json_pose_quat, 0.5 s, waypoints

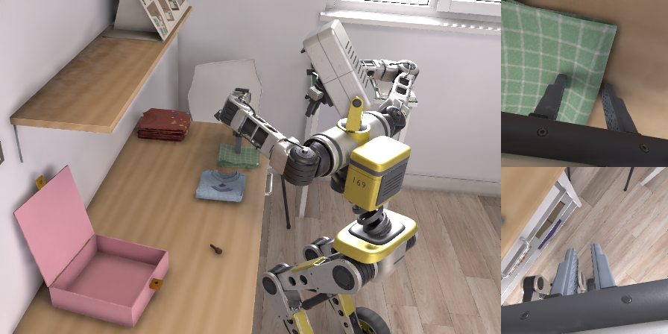R 394 -247 141, 30 2 -95, 6 -100 0, 18. L 528 2 13, -3 3 -100, 69 -72 -4, 46. Base. Camera -714 1221 1002, 59 -61 -53, -69 -72 6
{"right": {"position": [0.394, -0.247, 0.141], "rotation": [0.006, -0.988, -0.030, -0.151], "gripper": 0.018}, "left": {"position": [0.528, 0.002, 0.013], "rotation": [0.020, -0.928, -0.372, 0.006], "gripper": 0.046}, "base": [0.000, 0.000, 0.000]}

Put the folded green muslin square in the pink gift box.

{"left": {"position": [0.528, 0.002, 0.010], "gripper": 0.038}}
